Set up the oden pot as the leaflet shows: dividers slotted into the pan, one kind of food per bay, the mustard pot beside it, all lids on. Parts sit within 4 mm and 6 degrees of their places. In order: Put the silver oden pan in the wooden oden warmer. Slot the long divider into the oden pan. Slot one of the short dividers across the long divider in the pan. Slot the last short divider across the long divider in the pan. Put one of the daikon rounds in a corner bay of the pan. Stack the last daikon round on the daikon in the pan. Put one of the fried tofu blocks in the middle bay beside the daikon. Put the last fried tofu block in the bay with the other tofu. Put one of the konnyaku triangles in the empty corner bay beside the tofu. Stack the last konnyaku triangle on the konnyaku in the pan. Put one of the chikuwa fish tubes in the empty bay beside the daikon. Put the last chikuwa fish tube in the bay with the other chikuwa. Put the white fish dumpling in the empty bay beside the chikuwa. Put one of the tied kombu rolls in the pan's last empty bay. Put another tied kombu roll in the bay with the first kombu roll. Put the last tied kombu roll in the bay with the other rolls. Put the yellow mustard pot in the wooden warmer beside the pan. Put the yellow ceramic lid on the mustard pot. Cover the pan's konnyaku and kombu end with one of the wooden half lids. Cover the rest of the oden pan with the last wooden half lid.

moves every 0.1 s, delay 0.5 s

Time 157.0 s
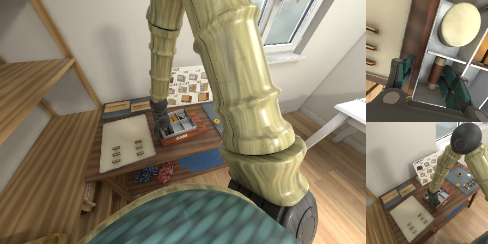C546 R469648371500600500591500541069e500478339 E467546

R496499498
hold
hold
R501500500
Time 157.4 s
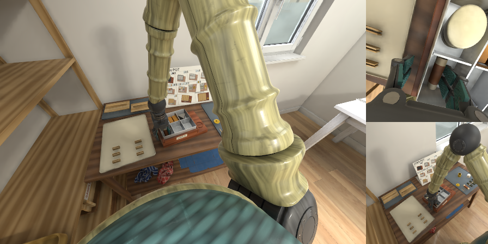C546 R467648370500600500591500541069e498479338 E467546

R502499501
R502499501
hold
hold
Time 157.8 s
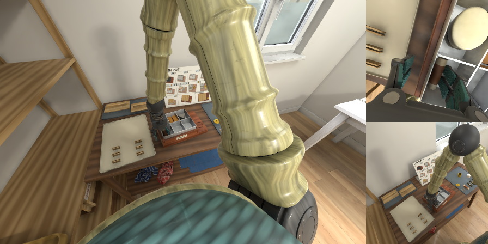C546 R465648369500600500591500541069e497479337 E467546

hold
R500492499
R500483499
R500472499
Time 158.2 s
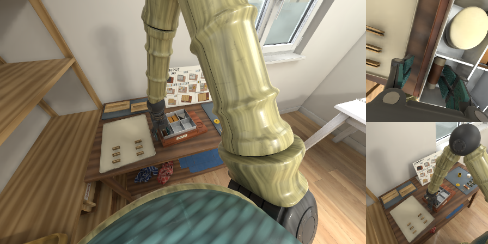C546 R466648369500600500591500541069e498478338 E467546

R502466500
R516467502
R531474503499501500500
R542485504
R548496505499502500500
